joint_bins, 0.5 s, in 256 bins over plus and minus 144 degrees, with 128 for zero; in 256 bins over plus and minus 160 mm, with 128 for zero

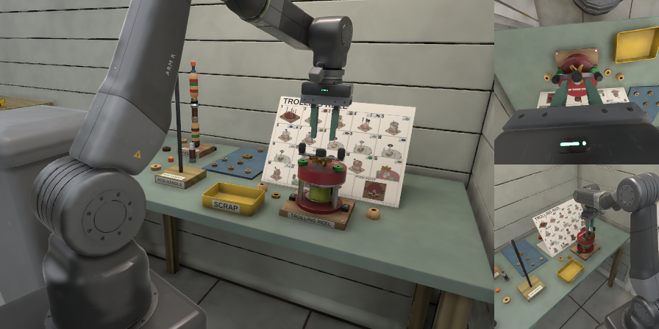R joints -1 35 71 0 75 164, 600 -57 220, 0 0 -100, -30 95 0, 34. Torso joints 362. Base. Camera -113 -454 417, 70 63 -33, 67 -74 2

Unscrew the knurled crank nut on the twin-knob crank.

128 130 130 128 124 131 78 128 128 128 128
